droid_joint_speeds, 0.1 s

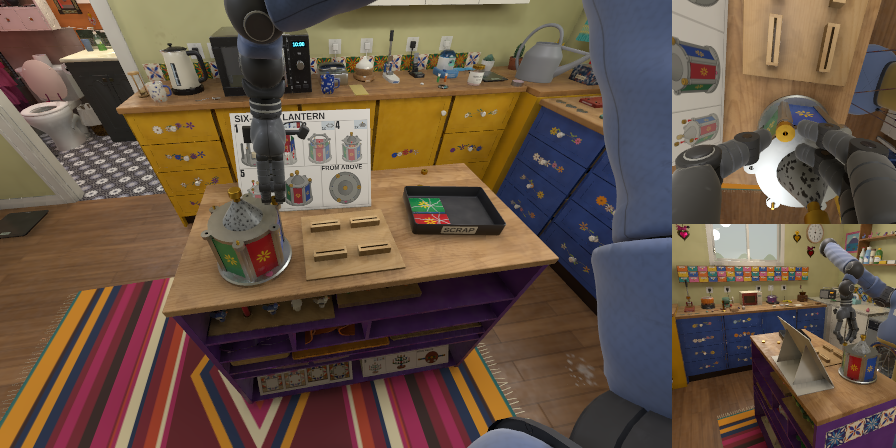R joints 128 18 -116 110 -60 32 1, 671 37 183, -4 9 -99, -100 -3 4, 28, tips 0 -26 177, 15 25 178, -15 24 178. Torso joints 573. Camera 138 -18 554, 72 -13 -68, -18 -98 0

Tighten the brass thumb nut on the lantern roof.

[0.16, -0.07, -0.23, 0.02, 0.29, 0.08, -1.78, 0.82, 0.000, 0.000, 0.000, 0.000, 0.000, 0.000, 0.000, 0.000, 0.000, 0.002]
